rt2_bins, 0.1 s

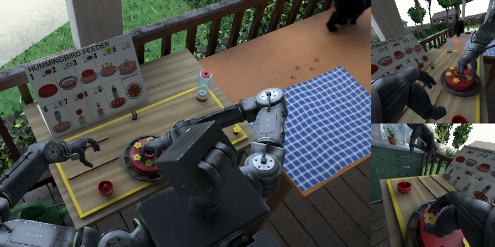R 414 -52 75, -23 36 -90, 84 55 1, 21, tips 13 22 104, 20 55 105, 6 56 105, -9 35 47, -18 35 43. L 470 127 173, -32 -39 -87, -77 64 0, 50, tips 13 -8 104, 20 -71 105, 5 -70 105, -8 -34 55, -18 -33 50. Base. Camera -196 277 1281, 47 -36 -81, -51 -85 8

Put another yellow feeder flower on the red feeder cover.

0 128 128 126 128 128 128 236 128 128 128 128 128 128 128 128 128 128 128 128 128 128 128 128 128 128 128 128 128 97 128 128 128 128 128 128 128 128 128 128 128 128 128 128 128 128 128 128
